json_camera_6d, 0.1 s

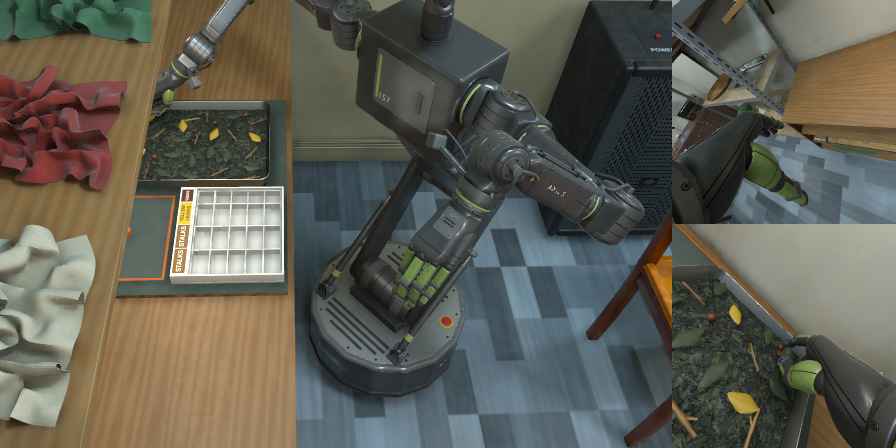R -466 -291 1759, -12 64 75, -97 9 -24, 0, tips 32 78 95, 29 110 121, 6 40 64, -9 38 58, -22 38 54. L 141 75 1050, -4 64 77, 72 -51 47, 96, tips 15 12 123, 21 -106 124, 4 -106 125, -13 -107 122, -28 -104 102. Base. Camera 1231, 5 -64 -77
{"right": {"position": [-0.466, -0.291, 1.759], "rotation": [0.221, 0.759, -0.612, -0.967, 0.092, -0.236], "gripper": 0.000, "thumb": [0.032, 0.078, 0.095], "index": [0.029, 0.110, 0.121], "middle": [0.006, 0.040, 0.064], "ring": [-0.009, 0.038, 0.058], "little": [-0.022, 0.038, 0.054]}, "left": {"position": [0.141, 0.075, 1.050], "rotation": [-0.688, -0.575, 0.442, 0.724, -0.508, 0.466], "gripper": 0.096, "thumb": [0.015, 0.012, 0.123], "index": [0.021, -0.106, 0.124], "middle": [0.004, -0.106, 0.125], "ring": [-0.013, -0.107, 0.122], "little": [-0.028, -0.104, 0.102]}, "base": [0.000, 0.000, 0.000]}

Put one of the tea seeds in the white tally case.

{"right": {"position": [-0.463, -0.289, 1.756], "rotation": [0.222, 0.759, -0.612, -0.967, 0.092, -0.237], "gripper": 0.000, "thumb": [0.032, 0.078, 0.095], "index": [0.029, 0.110, 0.121], "middle": [0.005, 0.040, 0.064], "ring": [-0.009, 0.038, 0.058], "little": [-0.021, 0.038, 0.054]}, "left": {"position": [0.141, 0.075, 1.050], "rotation": [-0.688, -0.576, 0.442, 0.724, -0.508, 0.467], "gripper": 0.096, "thumb": [0.015, 0.012, 0.123], "index": [0.021, -0.106, 0.124], "middle": [0.004, -0.106, 0.125], "ring": [-0.013, -0.107, 0.122], "little": [-0.028, -0.104, 0.102]}, "base": [0.000, 0.000, 0.000]}
